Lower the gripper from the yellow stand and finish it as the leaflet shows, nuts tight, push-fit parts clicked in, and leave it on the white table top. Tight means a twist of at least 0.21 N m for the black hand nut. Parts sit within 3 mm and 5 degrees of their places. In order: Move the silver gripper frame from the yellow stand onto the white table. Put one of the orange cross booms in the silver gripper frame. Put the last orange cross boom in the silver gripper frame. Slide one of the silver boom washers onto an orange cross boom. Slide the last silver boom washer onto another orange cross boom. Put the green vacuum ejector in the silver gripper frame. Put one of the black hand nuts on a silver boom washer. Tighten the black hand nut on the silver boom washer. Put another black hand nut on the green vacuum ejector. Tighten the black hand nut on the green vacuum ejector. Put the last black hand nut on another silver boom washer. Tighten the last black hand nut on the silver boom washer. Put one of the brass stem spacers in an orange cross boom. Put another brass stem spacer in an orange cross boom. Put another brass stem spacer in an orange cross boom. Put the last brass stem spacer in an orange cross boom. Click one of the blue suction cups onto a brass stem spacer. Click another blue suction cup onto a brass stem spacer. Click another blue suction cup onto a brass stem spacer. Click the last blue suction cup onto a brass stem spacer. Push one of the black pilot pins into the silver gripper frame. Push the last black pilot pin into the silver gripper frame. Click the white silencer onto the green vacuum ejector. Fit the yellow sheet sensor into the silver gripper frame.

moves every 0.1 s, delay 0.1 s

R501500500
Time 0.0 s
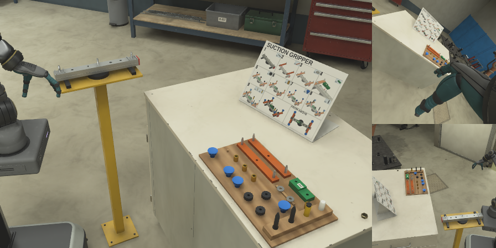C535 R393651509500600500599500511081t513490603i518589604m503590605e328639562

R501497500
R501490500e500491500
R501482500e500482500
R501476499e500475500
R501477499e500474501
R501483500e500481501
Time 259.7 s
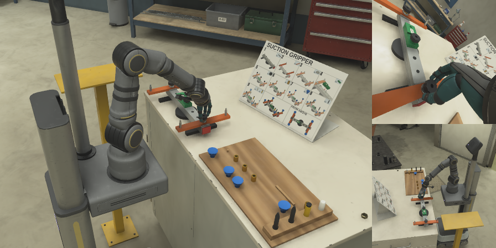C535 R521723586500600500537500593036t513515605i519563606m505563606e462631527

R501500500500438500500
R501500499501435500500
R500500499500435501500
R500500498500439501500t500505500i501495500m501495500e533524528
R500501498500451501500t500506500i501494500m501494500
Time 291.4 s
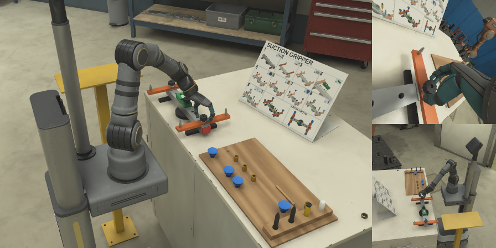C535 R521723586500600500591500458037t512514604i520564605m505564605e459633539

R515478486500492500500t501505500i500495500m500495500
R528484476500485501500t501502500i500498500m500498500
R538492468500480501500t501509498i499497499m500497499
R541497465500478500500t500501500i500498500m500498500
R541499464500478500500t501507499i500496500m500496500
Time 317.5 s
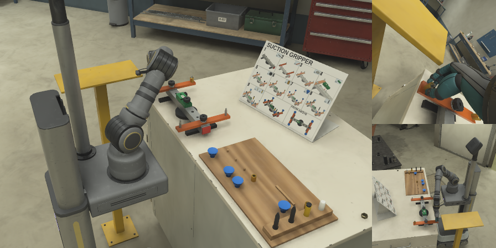C535 R462724647499600498478502598011t512527605i521550606m505551605e483648551

hold
Rt502507498i499495498m500497498
Rt501502500i499498500m500499500
Rt500499500i500501500m500501500
Ri500502500m500502500
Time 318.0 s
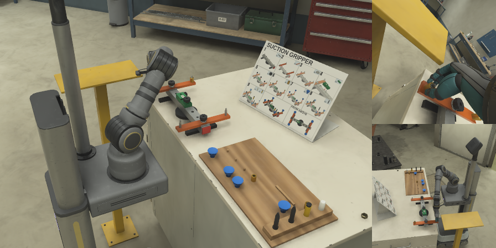C535 R462724647499600498478502598013t512525605i521550606m505551605e483648551

Rt500499500i500502500m500502500
Rt500498500i500503500m500503500
Rt500496500i500505500m500504500
Rt500497500m500503500
Ri499502500
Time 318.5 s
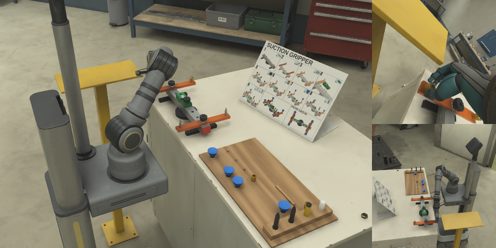C535 R462724647499600498478502598021t512522605i521556606m505556605e483648551

Rt501500500
R501497499
R502486498
R505475496500502500500t500499500i500502500m500501500
R518471485500506500500i500503500m500502500
R533476473500511500500e499481467
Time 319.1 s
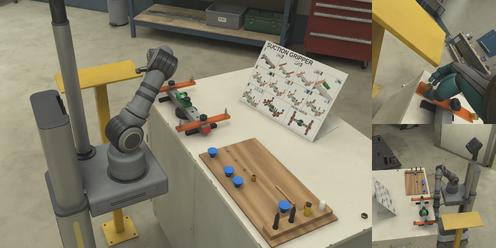C535 R463719647499600498479502598023t513521605i520557606m505557605e482646548

R547486463500516500500e498479460
R553494458500518500500e495480460
R555498456500519499500e491482462
R556499455500519499500
R556500455500519500500
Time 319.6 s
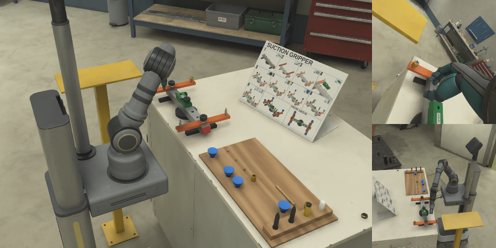C535 R483714631499600499503501600025t513521605i520559606m505558605e480637531

R556500455500519500500
R556500455500519500500
R556500455499519499500
R556500455499519499500
R555500455500519500500
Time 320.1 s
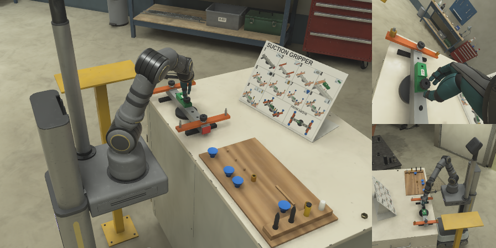C535 R508714612499600500531501595025t513521605i520559606m505558605e475634520

R554499453500520500500
R552499451500520500500
R549499448500520499500
R545500446500520499500
R542500442500520499500
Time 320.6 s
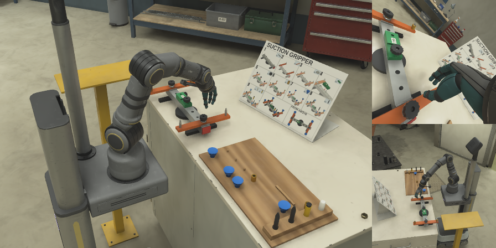C535 R530714591499600500558500582025t513521605i520559606m505558605e472633514

R538500440499520500500
R535500438499520500500
R531500437499520500500e489498490
R527500435500520500500
R524500433500520500500
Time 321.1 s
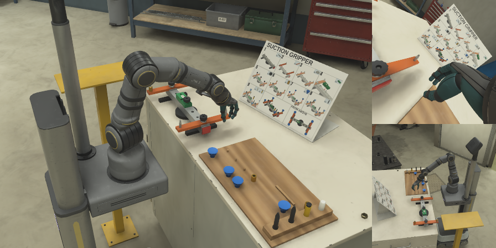C535 R546714565500600500579500561025t513521605i520559606m505558605e468632509

R521500432500519500500
R520500432499519500500
R520500432499519500500
R520502433499520500500
R519511435499520500500
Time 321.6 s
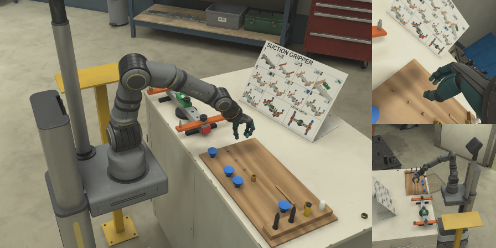C535 R555715536500600501593500536025t513521605i520559606m505558605e465632506

R517521439499520500500
R515531448500518500500
R512535458500515500500
R508533473499511500500
R504528485
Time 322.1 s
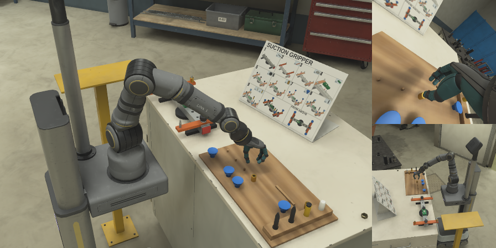C535 R562725513499600501600500510025t513521605i520559606m505558605e473635502

R502517495499503499500
hold
R500502500
hold
hold
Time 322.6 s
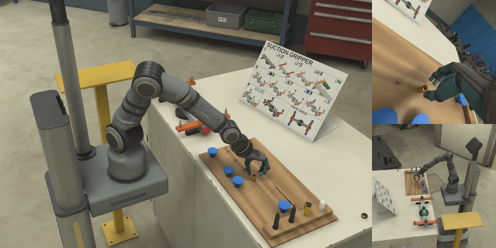C535 R563731510500600500600500505025t513521605i520559606m505558605e475636503

hold
hold
R501500501
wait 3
R500500500
hold
hold
R500506501
R500512501
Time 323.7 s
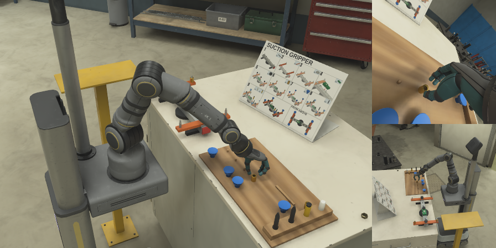C535 R563731510500600500600500505025t513521605i520559606m505558605e475636503

R500516501
R500515500
R500510500
hold
hold
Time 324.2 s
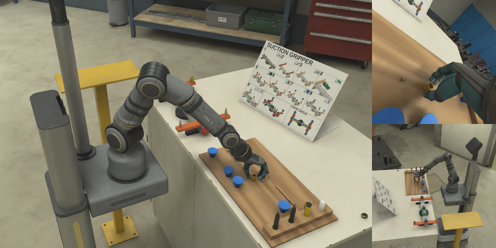C535 R563737511500600500600500505025t513521605i520559606m505558605e479637504

Rt500506500i500496500m500497500
Rt500508500i500493500m500495500
Rm500495500
Rt500507499i500493499m500494499
Rt500502499i500498499m500494499
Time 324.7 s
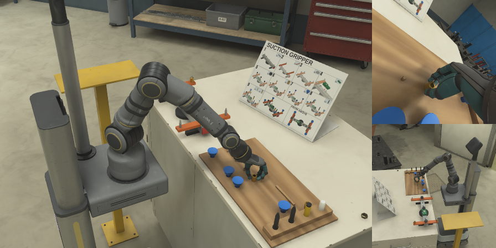C535 R562737511500600500600500505014t512527605i520553606m505554605e479637504

Rt500504499i500498500m500499500
Rt501509497i499496499m500499499
Rt501512496i499495498m500498498
Rt501511497i499494498m500496498
hold
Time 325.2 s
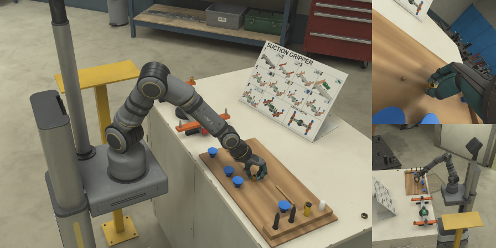C535 R562737511500600500600500505011t512529604i520552606m505553605e479637504

hold
R501487501
R502473504
R506458514
R509451526
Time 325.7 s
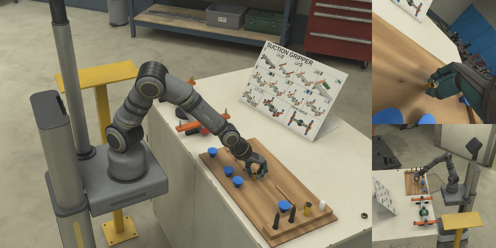C535 R563731511500600500600500505011t512529605i520552606m505553605e475635504

R514451538
R517456547
R520470555
R522483560
R521493564e527510513
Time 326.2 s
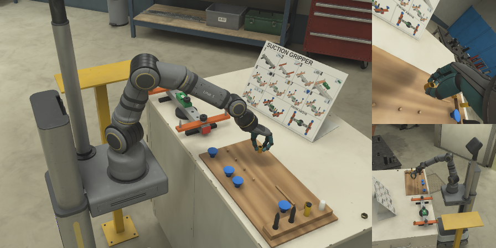C535 R569713530500600500600500506011t512529605i520552606m505553605e475634512

R518497566500501500500
R510498567
R500498568
R486497565
R474496562t503510497
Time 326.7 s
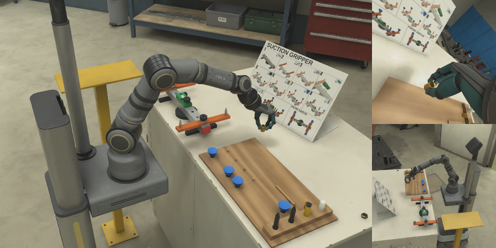C535 R574712558500600500600501505011t512529605i520552606m505553605e483638520

R464494557
R458494554
R456494552
R456494550
R459495546
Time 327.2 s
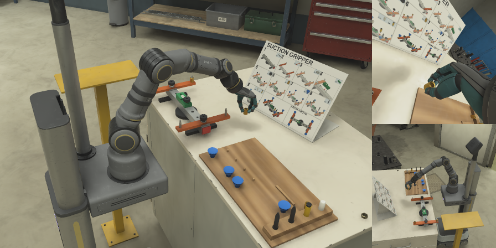C535 R557710583500600500600500505011t513529605i520552606m505552605e478636528

R464497540e497501511
R474504529
R484510518
R493510508t501510497
hold
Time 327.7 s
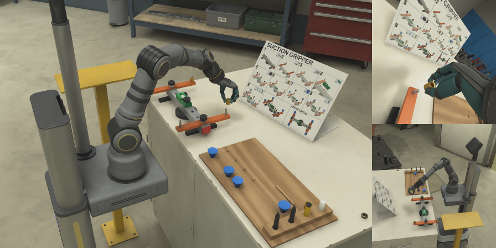C535 R545711597500600500600500505011t513529605i520552606m505552605e477637532

hold
hold
R500500499500501500500
hold
hold
hold
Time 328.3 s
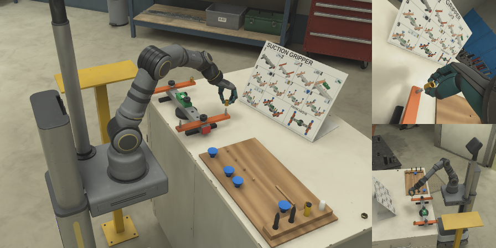C535 R544712597500600500600500504011t513529605i520552606m505552605e478637532

hold
hold
R501499499
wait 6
Rt500509497m500497499
hold
hold
R500505498502500501500
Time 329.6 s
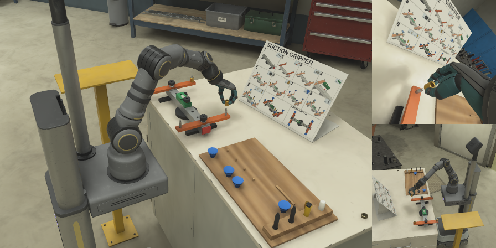C535 R544712597500600500600500504011t512529605i520552606m505553605e478637532

R499510498503500501500
R500512498
R500511499
R500511500
R500513500
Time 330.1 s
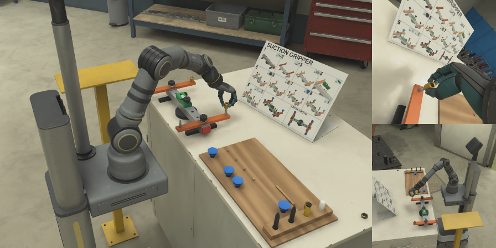C535 R544716597499600502600501504011t512529605i520552606m505553605e478637533

R500516499
R501518499
R500516499
R500512499
R500507499
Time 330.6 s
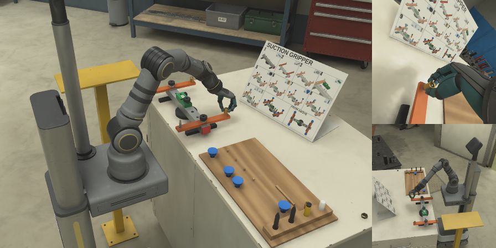C535 R544723597499600502600501504011t512529605i521552606m505553605e480639534

hold
hold
hold
Rt502507498i499495498m500497499
Rt501502500i500498500m500499500
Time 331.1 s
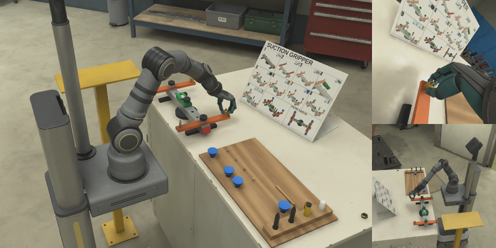C535 R544724597499600502600501504011t512529605i521552606m505553605e481639534

Rt500499500i500501500m500501500
Rt499499500i500501500m500502500
Rt499498500i500502500m500502500
Rt500498500i500502500m500503500
Rt500497500i500503500m500503500
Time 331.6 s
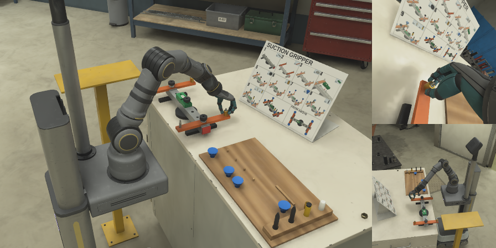C535 R544724597499600502600501504017t512526605i521555606m506555605e481639534

Rt500496500m500501500
Ri499501500
hold
R501498499
R501488499
R503476495t501499500i500501500m500501500
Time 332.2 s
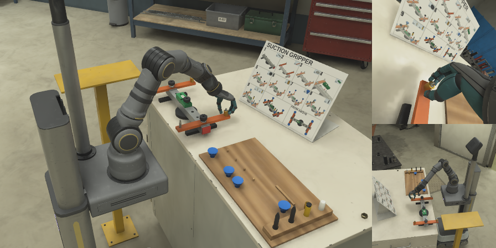C535 R544724597499600502600501504022t512522605i520557606m506556605e480639534

R509472481500498500500t501498500i500502500m500502500
R517476465500497500500
R524485451500496500500
R527493443500495500500
R529498439500495500500
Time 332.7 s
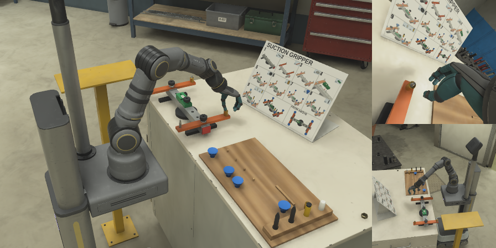C535 R550715585499600502600501507026t513520605i520559606m506558605e475634526

R530499438499495500500
R530500438499495500500
R530500438499495500500
R529500438500495499500e508503475
R529500438500495499500
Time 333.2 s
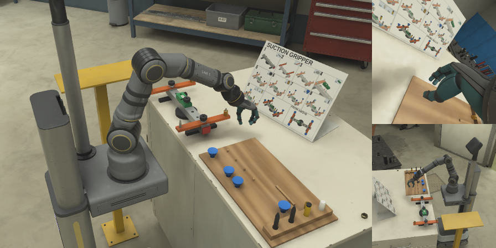C535 R563715558499600502599501515026t513520605i520559606m506558605e475634518

R529500438500495499500
R530500438499495500500
R530500438499495500500
R530500438499495500500
R529499439500495499500
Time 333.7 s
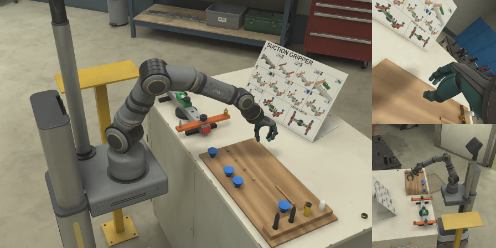C535 R576715532499600501597500522026t513520605i520559606m506558605e482639503

R529500439500495499500
R529500439500495500500e517528461
R529500438499495500500e518532464
R529500438499495500500
R529501439499495499500
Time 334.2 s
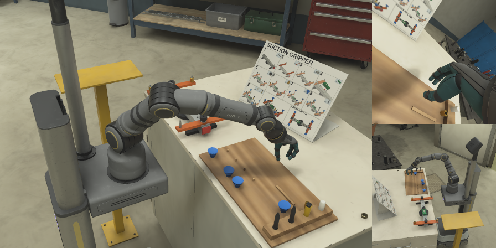C535 R588714505499600501595501530026t513520605i520559606m506558605e489651488

R529504441499495499500
R527508444500495499500
R522515452500496500500
R517521463
R510528477499499500500
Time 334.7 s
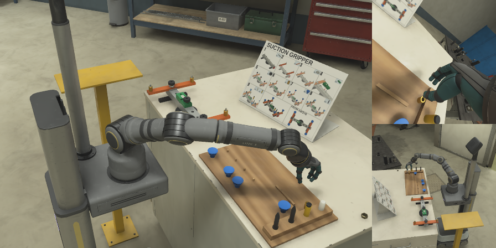C535 R600718481499600501593500537026t513520605i520559606m506558605e501670483

R506531489
R502530496
R501525499
R500516500500500499500
hold
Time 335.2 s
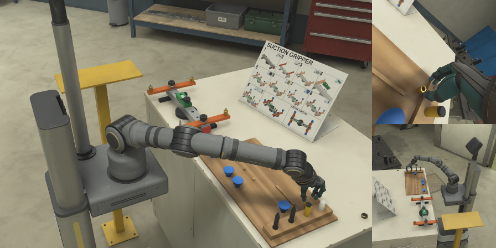C535 R602730477499600500593501537026t513520605i520559606m506558605e503677482

hold
hold
hold
hold
hold
R500500501
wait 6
R500503500500495500500
R500508500500491500500
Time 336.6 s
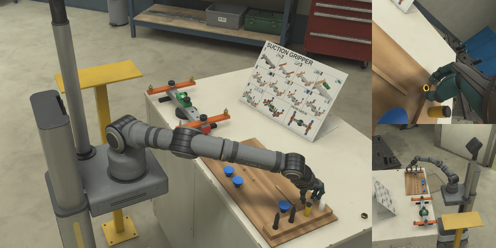C535 R602731477500600500593500538026t513520605i520559606m506558605e503677482

R500513501500491500500
R500516501500493500500
R500512501
R500507500
hold
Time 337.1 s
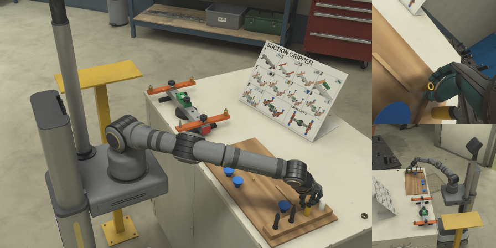C535 R602736477500600500588500547026t513520605i520559606m506558605e505682482

Rt500505500i500495500m500497500
Rt500507500i500493500m500495500
Ri500493500m500495500
Rt500506500i500493500m500495500
Rt500502500m500495500
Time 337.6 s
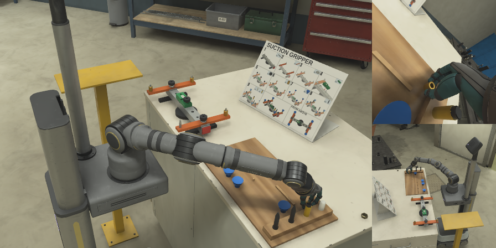C535 R602737477500600500588500547015t513526605i520553606m506554605e505683482

Rt500501499i500498499m500495500
Rt500506498i499495498m500499499
Rt501511497i499494498m500498498
hold
hold
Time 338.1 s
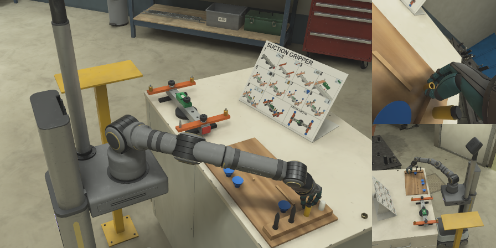C535 R602737477500600500588500547012t512527605i521550606m506551605e505683482

R500487500t501509498
R500473501
R499458504500501500500
R497450509500502500500
R491450522500505500500
